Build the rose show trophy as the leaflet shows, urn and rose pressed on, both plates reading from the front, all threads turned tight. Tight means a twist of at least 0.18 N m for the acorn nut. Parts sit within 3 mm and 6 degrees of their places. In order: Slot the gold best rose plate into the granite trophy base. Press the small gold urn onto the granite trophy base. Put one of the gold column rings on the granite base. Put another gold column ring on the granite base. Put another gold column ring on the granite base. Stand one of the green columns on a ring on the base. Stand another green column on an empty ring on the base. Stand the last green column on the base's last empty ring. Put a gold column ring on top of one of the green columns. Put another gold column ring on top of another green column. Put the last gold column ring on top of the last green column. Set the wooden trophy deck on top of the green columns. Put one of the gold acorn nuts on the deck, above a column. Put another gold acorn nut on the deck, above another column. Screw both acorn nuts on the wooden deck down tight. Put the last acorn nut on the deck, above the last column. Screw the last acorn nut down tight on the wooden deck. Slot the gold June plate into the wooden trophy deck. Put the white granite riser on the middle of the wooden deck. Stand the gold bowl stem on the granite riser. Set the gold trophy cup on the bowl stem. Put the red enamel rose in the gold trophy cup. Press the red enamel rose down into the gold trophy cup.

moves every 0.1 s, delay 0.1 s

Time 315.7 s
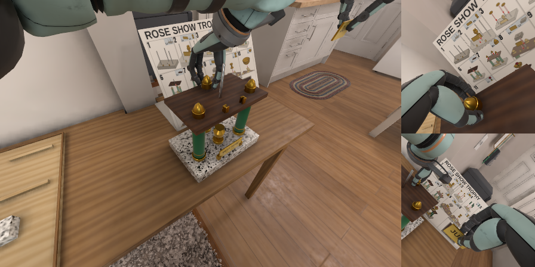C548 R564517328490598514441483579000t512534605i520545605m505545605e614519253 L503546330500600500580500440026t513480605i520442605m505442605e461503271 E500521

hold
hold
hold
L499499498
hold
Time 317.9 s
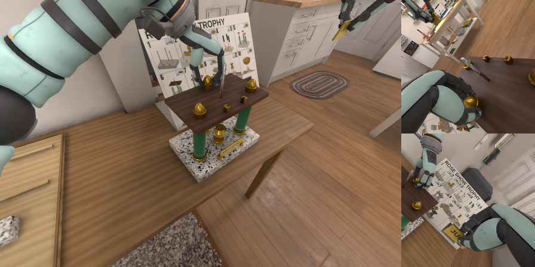C548 R564517328490598514441483579000t512534605i520545605m505545605e615519252 L503546330500600500401500487018t513475604i520444605m505445605e432532284 E500521

L500498497500529500500t500488496
Lt500485495i499508498m500505498
Lt500484495
Lt500483495i499509498m500506498
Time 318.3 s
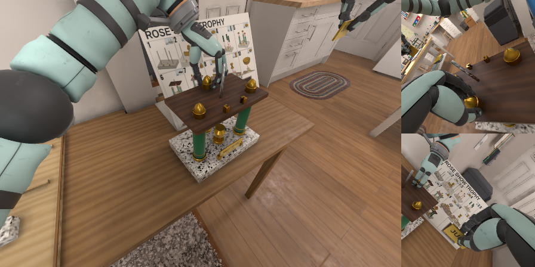C548 R564517328490598514441483579000t512534605i520545605m505545605e614519252 L503546330501600500405501531018t514476604i520444605m505446605e444531284 E500521

L500498497500499500500t500487496i499507498m500505498
L500498497500492500500t500496499i500502499m500502499
L500498497500482501500t501500500i500499500m500499500
L499498497500468501500t501501500i500498500m500498500
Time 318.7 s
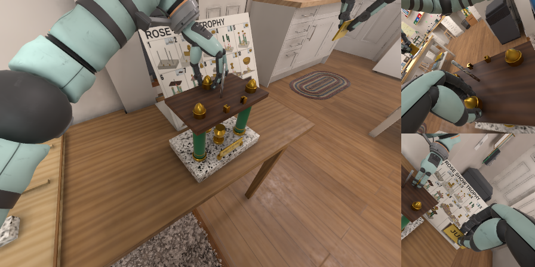C548 R564517328490598514441483579000t512534605i520545605m505545605e614519252 L504546330500600500403500525018t513477604i520445605m505446604e443531284 E500521

L499498498500456500500i500497500m500497500
L499498498500452500500i500498500m500498500
L499499498500451499500e479492495
L499498499501451499500
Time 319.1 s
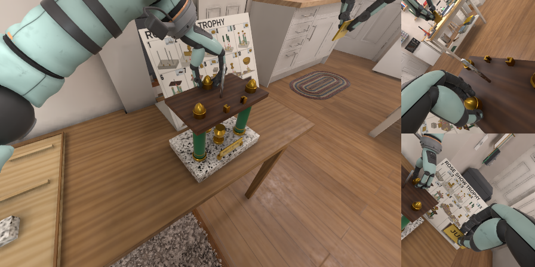C548 R564517328490598514441483579000t512534605i520545605m505545605e615519253 L504546330499600499406499466023t513479605i520442605m505443604e429531283 E500521

L499498499500451500500
L500498498500451500500
L500498498500451500500
L499498499500451500500
